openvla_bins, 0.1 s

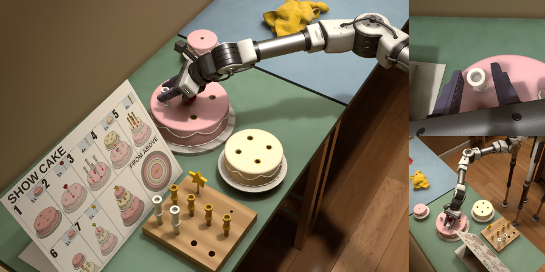R -106 -119 1536, -72 32 61, 23 -72 65, 38. Base. Camera 1199, -1 -67 -75

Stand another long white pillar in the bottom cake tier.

129 123 122 128 128 128 89 128 128 128
